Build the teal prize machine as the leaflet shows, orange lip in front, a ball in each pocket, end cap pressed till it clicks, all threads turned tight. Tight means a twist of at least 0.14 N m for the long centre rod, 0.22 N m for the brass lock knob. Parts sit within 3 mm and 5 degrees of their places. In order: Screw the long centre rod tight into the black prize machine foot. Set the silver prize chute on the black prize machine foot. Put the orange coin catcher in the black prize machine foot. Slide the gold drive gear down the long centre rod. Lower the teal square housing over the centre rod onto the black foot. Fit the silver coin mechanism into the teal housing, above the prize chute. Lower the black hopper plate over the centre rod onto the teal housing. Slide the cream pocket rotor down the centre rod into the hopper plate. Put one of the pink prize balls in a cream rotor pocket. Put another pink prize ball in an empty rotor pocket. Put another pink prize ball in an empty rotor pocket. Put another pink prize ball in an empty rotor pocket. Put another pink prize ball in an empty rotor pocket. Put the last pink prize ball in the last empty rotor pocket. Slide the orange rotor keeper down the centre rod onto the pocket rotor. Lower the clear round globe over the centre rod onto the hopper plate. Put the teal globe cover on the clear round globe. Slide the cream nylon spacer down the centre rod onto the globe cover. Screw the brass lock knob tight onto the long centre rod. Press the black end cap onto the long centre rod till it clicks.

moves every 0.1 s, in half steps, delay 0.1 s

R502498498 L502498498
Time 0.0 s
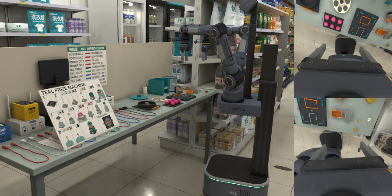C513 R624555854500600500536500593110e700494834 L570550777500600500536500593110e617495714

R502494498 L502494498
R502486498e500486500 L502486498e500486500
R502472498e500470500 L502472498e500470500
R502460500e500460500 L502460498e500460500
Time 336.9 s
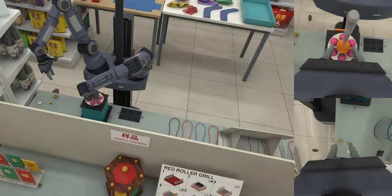C547 R367804563519598499496500400037e389693608 L438810536509583556598501482060e502729524

R524512399500520509500 L506458467491470500500
R525512398500522509500 L521466463489456500500
R528512396500522509500 L536478459486446498500
R526514396500522509500 L548490455484442497500
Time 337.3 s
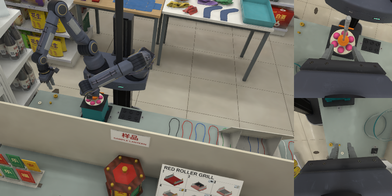C547 R372807541512599498480501402028e387696593 L441802528496586550600500508060e512721527

R525514398500522509500 L554498456484442497500
R525514402500520509500 L556502457485444495500
R525518402502520510500 L559502456486444492500
R523524407502520510500 L559502456487442490500
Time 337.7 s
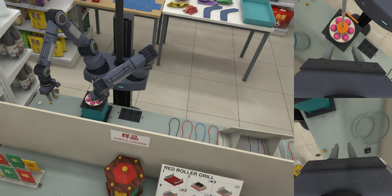C547 R377811519505600498465500406028e390701574 L452802518480592535587500549060e525712534

R516534428501518507500 L560502457488440488500
R510542458500514504500 L560502458488442488500
R504546482501510503500e513528455 L560502458490444487500
R502540496 L555502463492450488500
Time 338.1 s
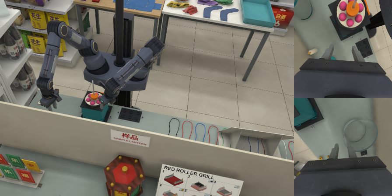C547 R380819505501600500454500411028e393709561 L465803508477596517558500582060e530705542

R500522500 L543502471494460489500
R501506503 L528500482497474492500
L515500491498486495500
hold
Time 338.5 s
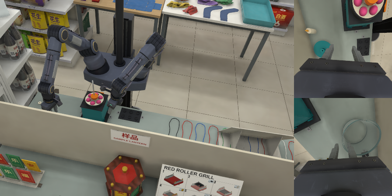C547 R380824505500600500453501412028e394710559 L473803502480598508534499594060e531703545

hold
R499498502
hold
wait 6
R503516503499500502500
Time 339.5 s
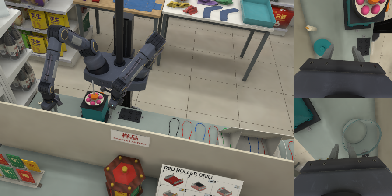C547 R380824505500600500453500412028e393710559 L473803502481598507533499594060e531703545

R502534505
R502548505
R501552503
R502552501
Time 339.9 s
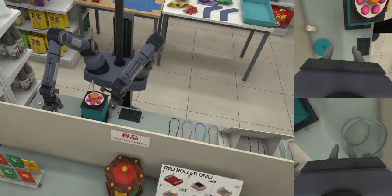C547 R380833505500600500453500412028e393715555 L473803502481598507533499594060e531703545

R502548501
R501538503
R499524502
R499512502
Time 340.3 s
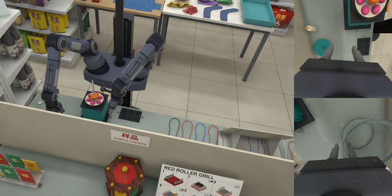C547 R380842505500600500453500412028e392720551 L473803502481598507533499594060e531703545

hold
hold
R502498501498502499472
hold
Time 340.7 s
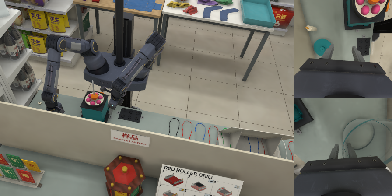C547 R380842505500600500453500412028e392720550 L473803502481598507533499594060e531703545

R501498503500500500500
hold
hold
hold
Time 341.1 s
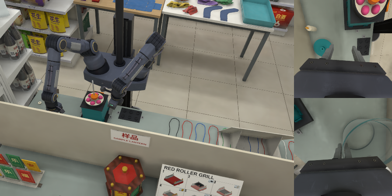C547 R380842505500600500453500412003e392720550 L473803502481598507533499594060e531703545

hold
hold
R501476503
R499450502
R500426500499508502500 L501498503
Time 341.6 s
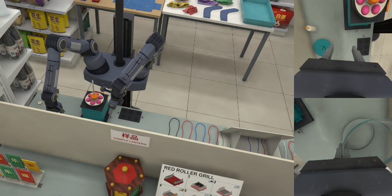C547 R380839505500600500453500412003e392717553 L473803502481598507533499594060e531703545

R502410501499514502500
R502398501497518501500
R502390501498520499500
R504390502500522500500
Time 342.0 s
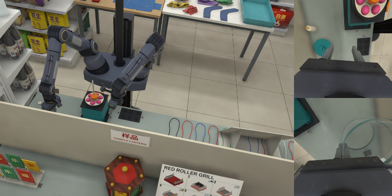C547 R380820505500600500443500418003e395706563 L473803502481598507533499594060e531703545

R507390503500522500500e524460545
R515390506499522502500
R522394510499522502500
R530398515500520500500
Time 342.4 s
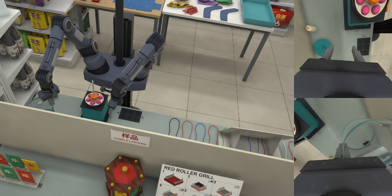C547 R382796506499600500430500428003e399698574 L473803502481598507533499594060e530703545

R543404521500520500500
R556412527497520501500
R567420532497522501500
R576430536500522500500
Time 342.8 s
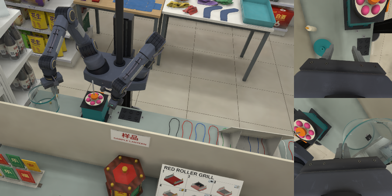C547 R392777511499600499420499440003e402692587 L473803502481598507533499594060e530703545

R582436538500520500500
R584446537500520500500
R589450541500520500500
R593454543500520500500
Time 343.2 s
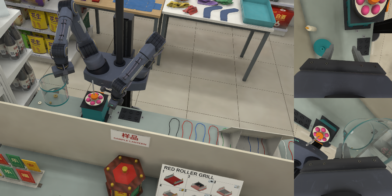C547 R410764519499600500411500454003e403689597 L473803502481598507533499594060e530703545

R593458543500520500500
R593460543500520500500
R593462543500520500500
R594462544500522500500
